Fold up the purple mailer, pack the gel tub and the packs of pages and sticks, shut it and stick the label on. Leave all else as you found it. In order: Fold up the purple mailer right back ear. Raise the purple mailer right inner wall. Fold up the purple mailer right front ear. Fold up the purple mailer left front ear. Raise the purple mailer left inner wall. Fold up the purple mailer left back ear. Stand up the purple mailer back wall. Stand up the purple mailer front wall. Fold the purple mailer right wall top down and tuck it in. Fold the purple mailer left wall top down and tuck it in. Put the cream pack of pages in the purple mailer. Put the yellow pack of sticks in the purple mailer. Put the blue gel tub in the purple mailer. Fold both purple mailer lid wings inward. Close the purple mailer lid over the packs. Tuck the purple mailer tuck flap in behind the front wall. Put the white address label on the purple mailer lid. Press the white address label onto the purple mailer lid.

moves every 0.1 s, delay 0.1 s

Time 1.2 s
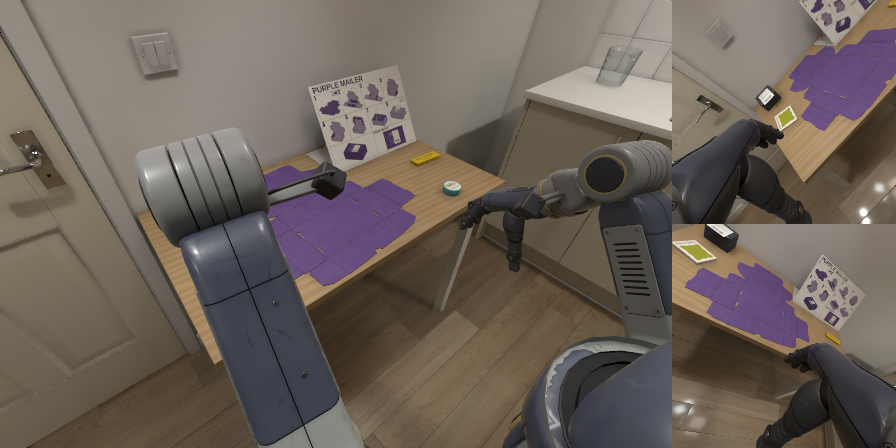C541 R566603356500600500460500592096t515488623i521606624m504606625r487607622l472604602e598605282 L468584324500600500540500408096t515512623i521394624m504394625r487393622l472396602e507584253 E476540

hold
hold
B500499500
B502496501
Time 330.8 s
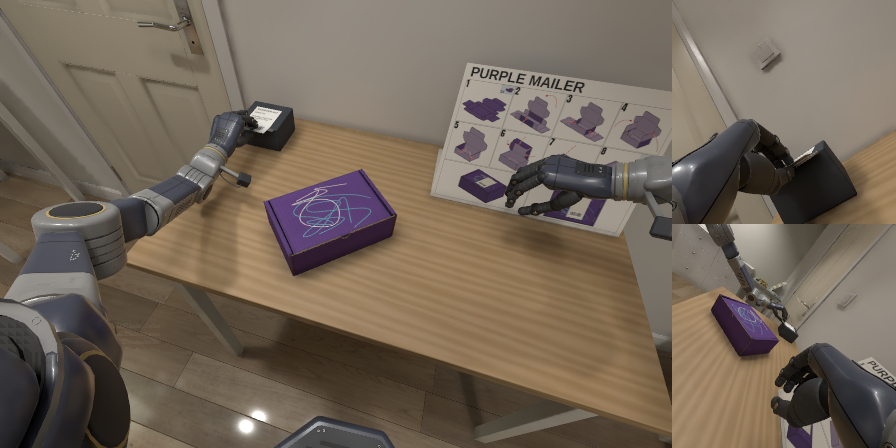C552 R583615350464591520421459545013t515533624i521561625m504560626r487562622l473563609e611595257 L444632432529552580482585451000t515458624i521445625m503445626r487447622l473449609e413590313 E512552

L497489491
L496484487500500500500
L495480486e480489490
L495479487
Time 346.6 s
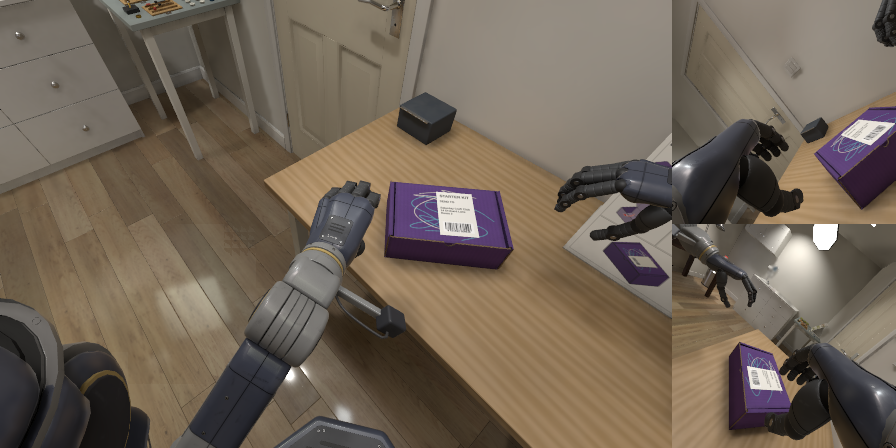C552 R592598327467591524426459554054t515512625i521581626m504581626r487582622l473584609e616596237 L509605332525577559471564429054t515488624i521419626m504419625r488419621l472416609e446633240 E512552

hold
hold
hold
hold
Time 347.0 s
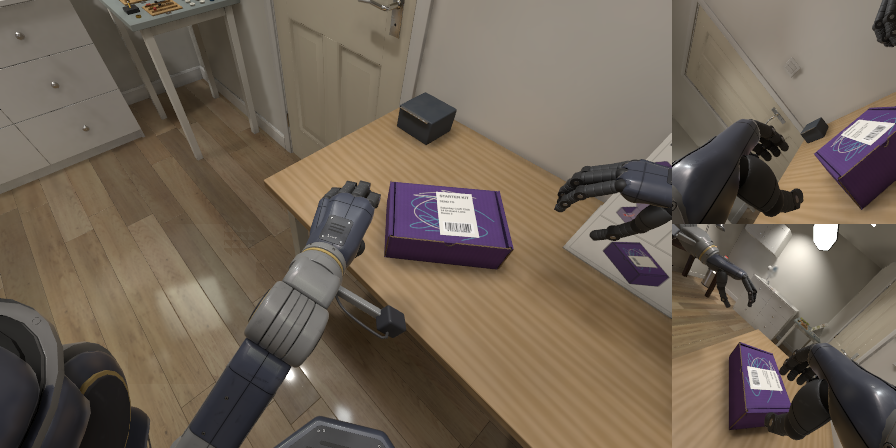C552 R592598327467591524426459554054t515512625i521581626m504581626r487582622l473584609e616596237 L509605332525576559471564429054t515488624i521419626m504419625r488419621l472416609e446633240 E512552

done
